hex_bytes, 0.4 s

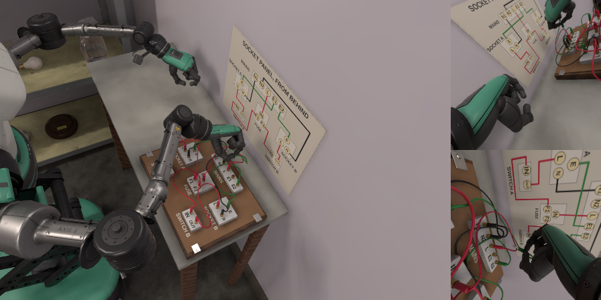R 113 766 513, 54 69 -48, 68 -3 73, 0, tips 17 37 105, 19 54 108, 7 45 62, -10 43 56, -22 41 51. L -48 791 820, 29 95 -8, -91 30 28, 5, tips 17 -32 106, 18 -62 107, 6 -44 74, -10 -40 66, -21 -39 59. Base. Camera 900, 8 82 57, 99 -10 0

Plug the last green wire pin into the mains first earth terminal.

83576DA307D66FE78AFFF800800800800800800800800800800800800800800800800800800800800800EFC800800800800800800800800800800800800800800800800800800
